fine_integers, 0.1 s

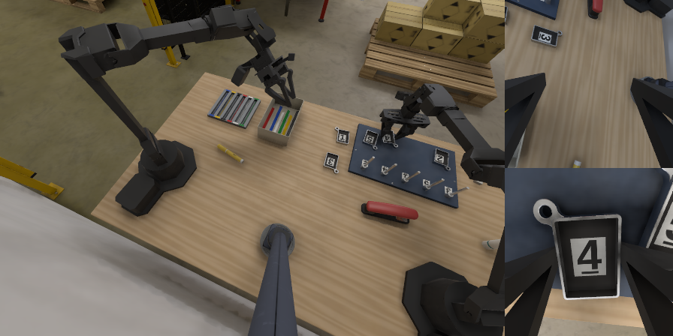R 555 -228 827, -8 -2 -100, -27 96 0, 44. L 312 132 1061, -20 -71 -68, -91 -12 39, 66. Camera -103 29 1449, 41 21 -89, 46 -89 0
55507,-22826,82739,4171,-30273,201,4407,31167,13197,106141,18785,-14041,3653,6600

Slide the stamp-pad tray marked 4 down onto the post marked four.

55474,-22841,82934,4168,-30261,207,3407,31173,13219,106164,18792,-14048,3671,6600
